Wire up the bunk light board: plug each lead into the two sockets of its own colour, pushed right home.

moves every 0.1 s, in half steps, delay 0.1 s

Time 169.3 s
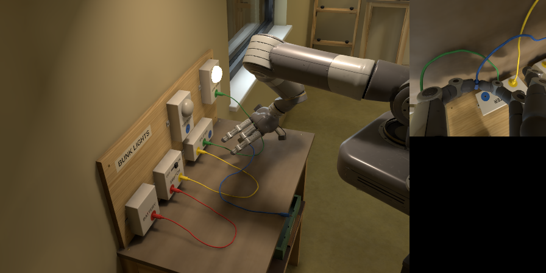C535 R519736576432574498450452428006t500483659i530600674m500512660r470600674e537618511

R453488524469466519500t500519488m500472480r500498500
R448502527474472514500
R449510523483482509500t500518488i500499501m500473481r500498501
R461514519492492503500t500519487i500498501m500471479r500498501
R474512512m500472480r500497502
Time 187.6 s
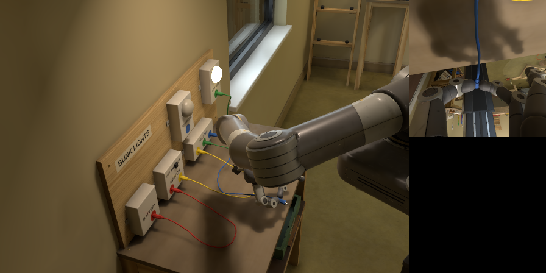C535 R540729487545584472565490575006t500483659i530605671m500512661r470601674e525629420

R447454501505560505500t500516490i500493504m500476484r500499500e484420553
R447456501505560505500t500517488i500496502m500474482e491428544
R452458504505560503500t500519487m500471479r500498501
R453460508504560501500t500520486m500470478r500497501
R457464511504560501500i500499500
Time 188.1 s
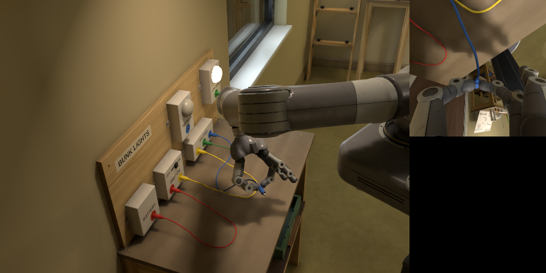C535 R525717488520588457596491526006t500483659i530597676m500512660r470598675e523609432

R460468515504560501500r500498501
R462472518502560502500e507452529
R466476526500560502500i500499500e505462530
R466480530500560502500e507464529
R471482533500560502500e507468529
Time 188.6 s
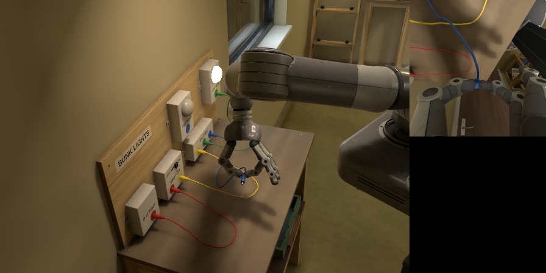C535 R514709493493589455594491468006t500483659i530595676m500512660r470595677e525596440

R473484535500560502500e508470523
R472486539500560502500e509470519
R474488539500562502500e510472513
R475488543500562502500e508480509
R476490549501560504500e505484507
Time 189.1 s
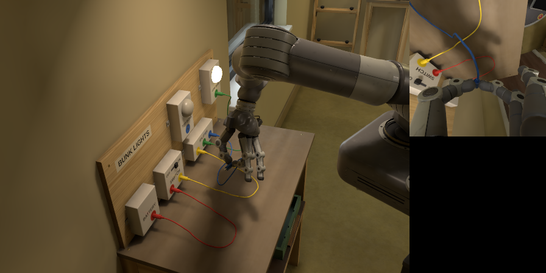C535 R506705502470589465565492424006t500483659i530595676m500512660r470595677e527589444

R477494556501560504500e505488507
R479496560500560502500e505490507
R480496566500560502500e501496506
R481498572501560504500e499500506
R482500578501560504500e497506505
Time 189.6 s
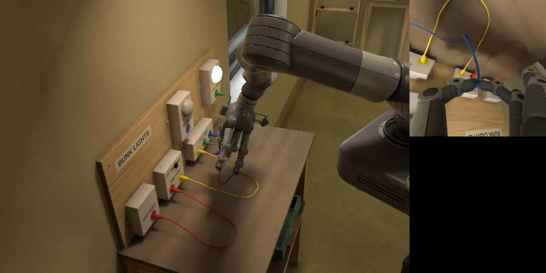C535 R499703521452587490506492401006t500483659i530595676m500512660r470595677e528586447

R482500578503558504500e496510501
R471498570503548504500e494512501
R459496557502534502500e492516501
R458494539502518500500
R467496522
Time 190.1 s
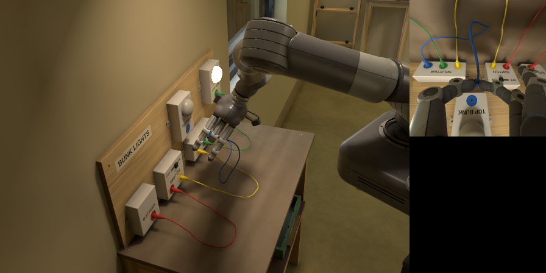C535 R491703540451586512463492407006t500483659i530595676m500512660r470595677e526590449

R483496507t500519487i500499500m500472480r500499500
R494498501t500516489i500496502m500477484r500497501
Rt500512492i500494503m500481489r500496502
Rt500510494i500496502m500485492r500496501
Rt500510493i500501500r500499500
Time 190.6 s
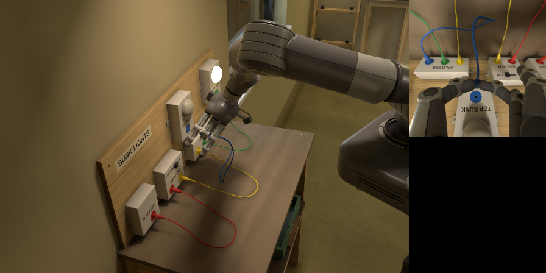C535 R487702542451586513463493408006t500483659i530591678m500512660r470592678e526590450

Ri500503499r500502499
hold
Ri500502499m500485491r500503499
hold
hold
R483490507
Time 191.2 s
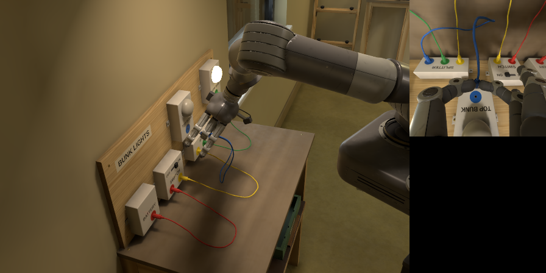C535 R487702542451586513463493407006t500483659i530593677m500512661r470593677e526590450

R466482514500502500500
R462484516
R468492513
R479496509502500502500
R488500504
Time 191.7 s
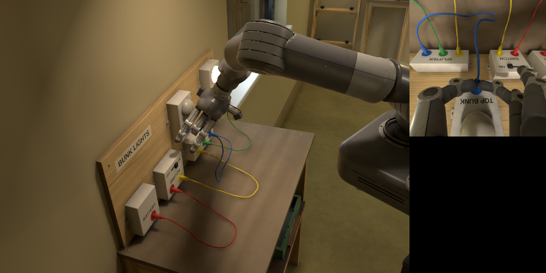C535 R479699546451586514462493408006t500483659i530593677m500512661r470594677e526590451

R492500501
R494500503e498508498
R496500503
R496498503
R494498503t500512492i500501499m500482489r500501499
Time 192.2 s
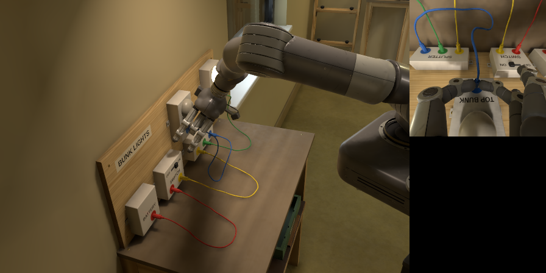C535 R478699546451586514462493408006t500483658i530593677m500512661r470594677e525592451

R494500503t500514491m500479486
R494500501t500516490m500476484
R494500501t500517489m500474482
Rt500519487m500471479
Rt500520486m500470477
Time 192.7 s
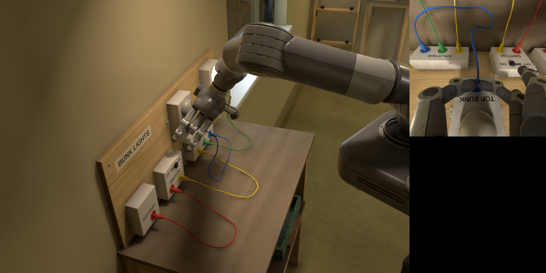C535 R477699546451586514462493408006t500483658i530594676m500512661r470594676e525592451

Rm500470478
hold
hold
R494500503
R492500503
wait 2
R492500503501500504500
R492502503501500506500
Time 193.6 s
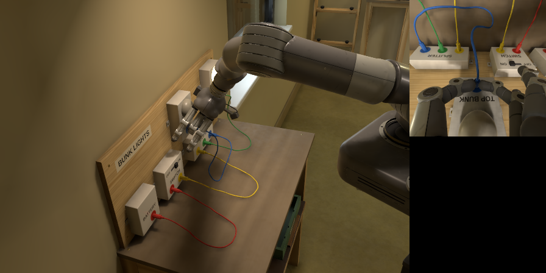C535 R477699546451586514462493408006t500483658i530594676m500512661r470594676e525592452

R492502501503500506500
R492502501503502506500
hold
R492500503500500502500
hold
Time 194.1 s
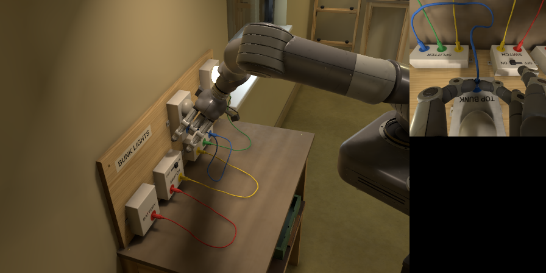C535 R477700546447584516461493408006t500483658i530594676m500512661r470594676e525592451

hold
R492500503501500504500
hold
R490502504503500504500
R490502504503500504500
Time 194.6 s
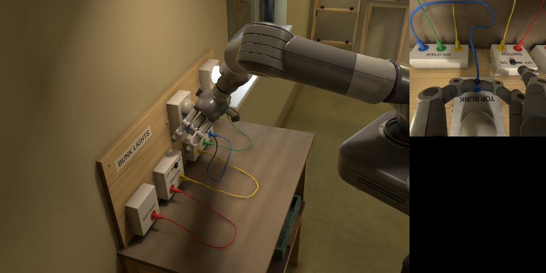C535 R477700546446582516462493408006t500483658i530594676m500512661r470594676e525592451

hold
R490500504500500502500
hold
hold
R496500501t500510494m500483490
R500500498t500501500m500499500
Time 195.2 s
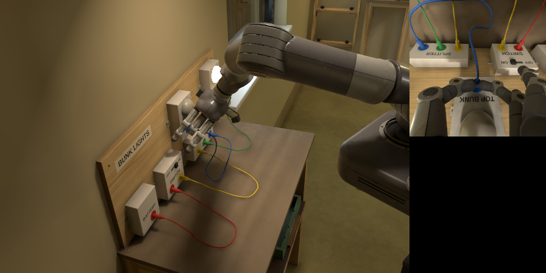C535 R477700546445582517462493408006t500483659i530594676m500512661r470594676e525592451

Rt500498500m500501500
R500502500t500497500m500503500
R502508500500500498500t500495500m500504500
R502514500497500496500t500492500i500509496m500509500r500509496
R502514500497500494500t500495499i500519490r500519490
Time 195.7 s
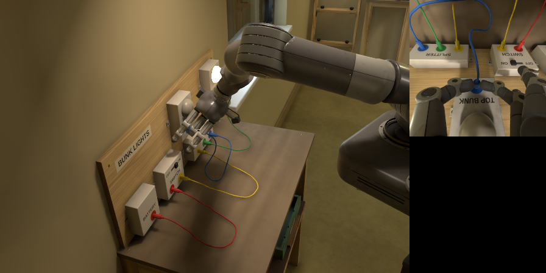C535 R477701546446582516462493408015t500478659i530596675m500517661r470596675e525592452

R504512499i500520489r500520488
R502506500i500517488m500502499r500516489
Ri500512491r500512490
Ri500505496r500509493
Ri500505496
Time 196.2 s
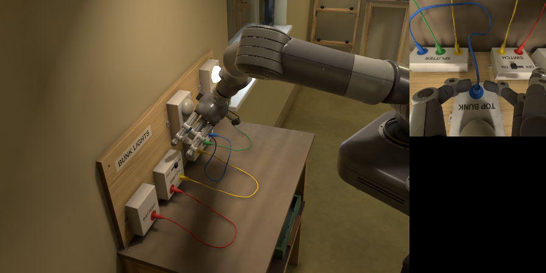C535 R477703546447583516462493408023t500475657i530620662m500522660r470621659e525593452

Ri500505496r500503498
R500496500
R500492500
hold
Ri500501499
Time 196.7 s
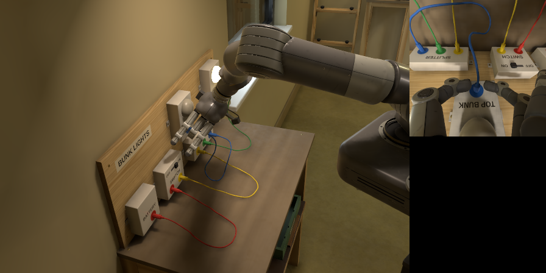C535 R477702546447583516462493408024t500475658i530624658m500522660r470625657e525592452

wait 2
Rt500505500m500495500
hold
Rm500495500
Rt500504500m500495500
Rm500495500
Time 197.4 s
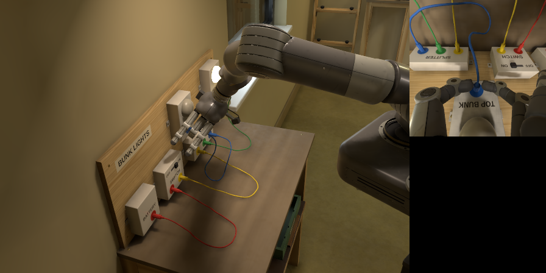C535 R477702546447583516462493408014t500480658i530625657m500517660r470625657e525593452

Rt500503500m500495500
Rt500502498i500499501m500495497
Rt500509494i500495505m500484490r500497503
Rt500516490i500493506m500475482r500493506
Rt500517489i500492507m500473481r500491508
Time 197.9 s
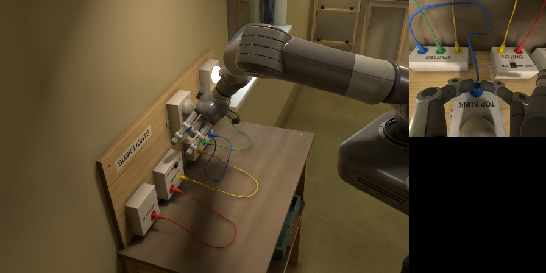C535 R477702546447583516462493408008t500482657i530622659m500513659r470623659e525593452

Rt500518489i500491507m500472481r500490508
Ri500493505r500492506
Rt500518490i500494504r500494504
Ri500496503r500496503
Ri500495503
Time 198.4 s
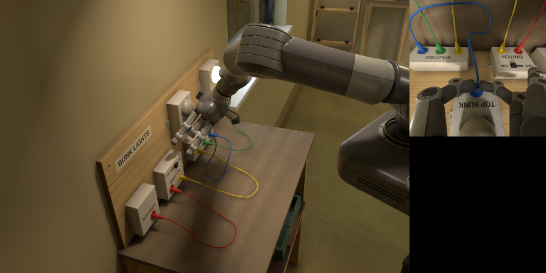C535 R477702546447583516462493408006t500483657i530610669m500512659r470610669e525593452

Rr500497502
Ri500498501r500499501
Ri500497501
R498502500
R494502503i500496502
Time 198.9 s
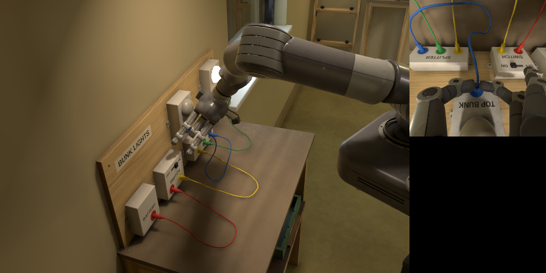C535 R477702546447583516462493408006t500483657i530603673m500512659r470607671e525593452

R491500506i500494503e496510501
R485500507
R481500507
R481502507i500497501
R483500507
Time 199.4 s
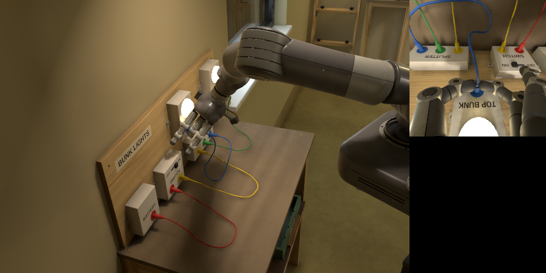C535 R476703547447583516462493408006t500483656i530597676m500513659r470606671e524594452

R481500507
hold
hold
R490498504
R496498501
R498500500
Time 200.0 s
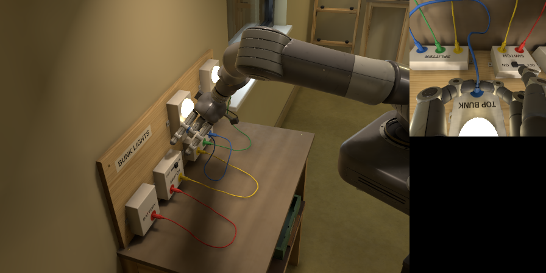C535 R476703547447583516462493408006t500483656i530595676m500513659r470606671e524594452

R500500500
R500500500
R500500500
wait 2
Rt500509495m500484491r500501500
Rt500500499m500499500
Rt500499500m500501500
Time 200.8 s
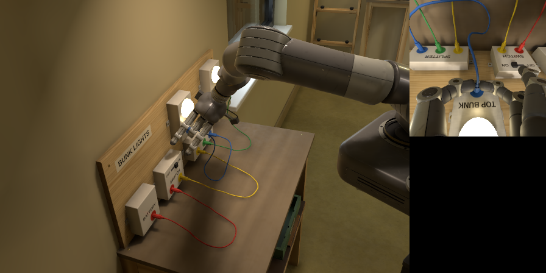C535 R476702547447583516462493408008t500482657i530595676m500513659r470606671e524594452

R500500500t500498500m500502500r500500501
Rt500497500m500502500r500500501
Rt500492501i500508496m500508500r500504497
Rt500483502i500518490m500518500r500512492
Rt500488502i500520488m500514500r500515489
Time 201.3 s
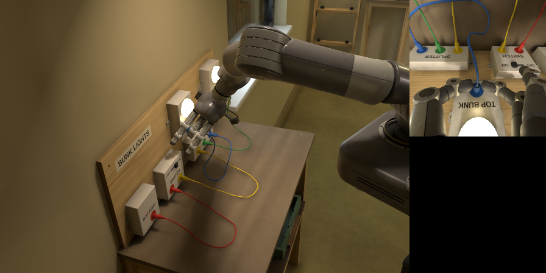C535 R476702547447583516462493408026t500474658i530603672m500523660r470610668e525593452

Rt500493501i500518488m500508500r500512491
Rt500498500i500512491r500508493
Rt500500499i500508494
Ri500504496r500504496
Ri500502498
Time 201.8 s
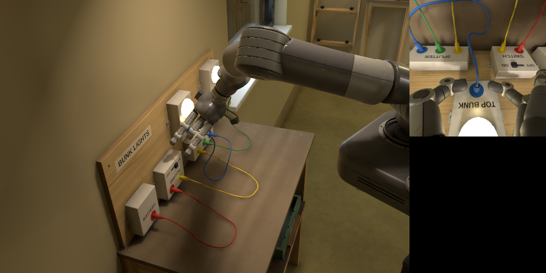C535 R476702547447583516462493408040t500467658i530623659m500530660r470620661e525593452

Ri500503497r500503497
Ri500503497r500503497
Ri500505496
Rr500503497
Ri500503497
R506490499r500503497
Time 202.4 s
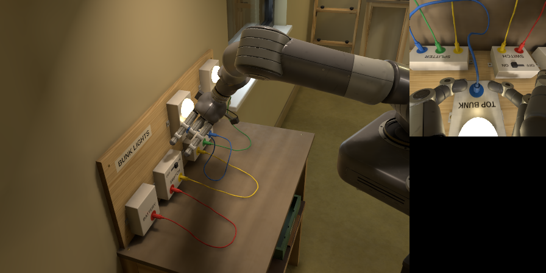C535 R476702547447583516462493408040t500467658i530625657m500530660r470618663e525593452

R515476495500500498500r500507494
R536464486499500496500
R561460476501500492500r500507493e519460467
R576460467500500490500r500503497e519466456
R581466464500500486500r500502498e521468454
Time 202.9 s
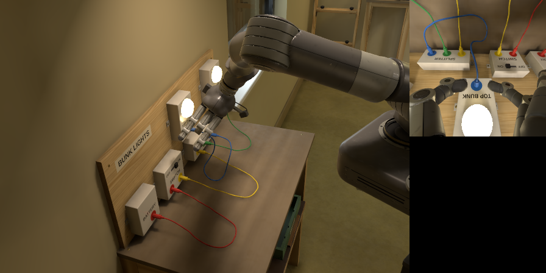C535 R489693542451586516461495408040t500467658i530625657m500530660r470622659e529585445

R578474467502500486500r500503498
R566478473502500488500r500504496
R551484477500502490500r500502498
R536488484499502492500
R523494490
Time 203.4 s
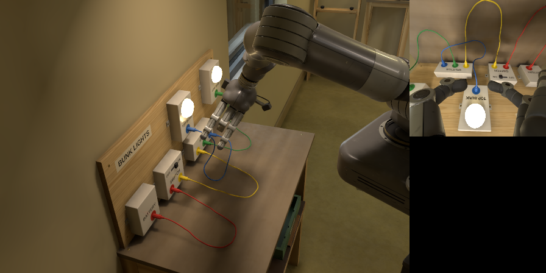C535 R505688534460590517461500408040t500467658i530625657m500530660r470625656e534578436

hold
R502500502500500498500
hold
R500500500
hold
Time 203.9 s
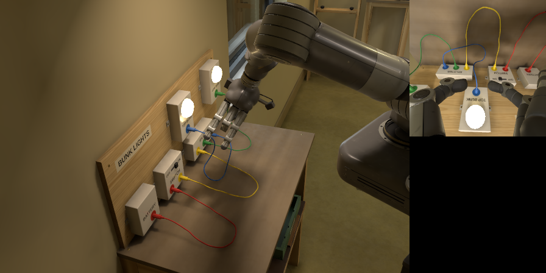C535 R507688534461591517461500408040t500467658i530625657m500530660r470625657e534578436

hold
hold
hold
hold
hold
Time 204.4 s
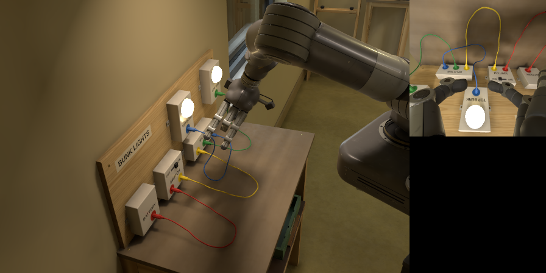C535 R507688534461591517461500408040t500467658i530625657m500530660r470625657e534578436

hold
hold
hold
hold
hold
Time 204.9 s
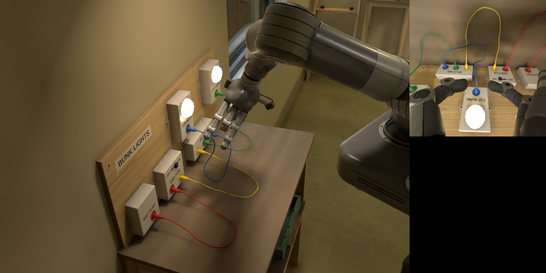C535 R507688534461591517461500408040t500467658i530625657m500530660r470625657e534578436

done
